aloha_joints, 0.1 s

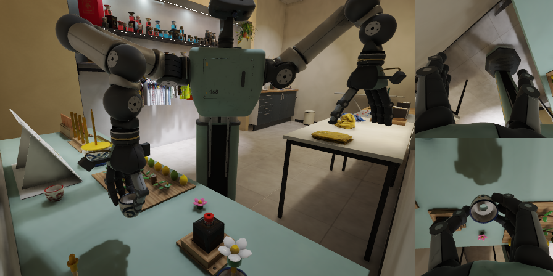R joints 112 45 -123 100 -72 12 -81, 531 -299 128, -2 -3 -100, -72 -69 4, 47, tips 0 -33 145, 23 22 145, 0 32 147, -23 25 146. L joints -17 136 25 121 -65 37 -123, 434 331 305, 0 0 -100, 0 -100 0, 126, tips 0 76 145, 23 -74 147, 0 -74 147, -23 -74 147. Torso joints 664. Base. Camera 997 -157 412, -96 9 -27, 9 100 2
[-0.295, 2.370, 0.445, 2.120, -1.136, 0.640, -2.141, 1.00, 0.000, 0.076, 0.145, 0.023, -0.074, 0.147, 0.000, -0.074, 0.147, -0.023, -0.074, 0.147, 1.962, 0.780, -2.153, 1.752, -1.263, 0.215, -1.418, 0.38, 0.000, -0.033, 0.145, 0.023, 0.022, 0.145, 0.000, 0.032, 0.147, -0.023, 0.025, 0.146, 0.664, 0.000, 0.000, 0.000]

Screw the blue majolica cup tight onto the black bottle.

[-0.293, 2.368, 0.444, 2.121, -1.136, 0.641, -2.142, 1.00, 0.000, 0.076, 0.145, 0.023, -0.074, 0.147, 0.000, -0.074, 0.147, -0.023, -0.074, 0.147, 1.991, 0.645, -2.141, 1.751, -1.244, 0.267, -1.684, 0.26, 0.000, -0.020, 0.142, 0.023, 0.021, 0.145, 0.000, 0.015, 0.144, -0.023, 0.019, 0.145, 0.663, 0.000, 0.000, 0.000]
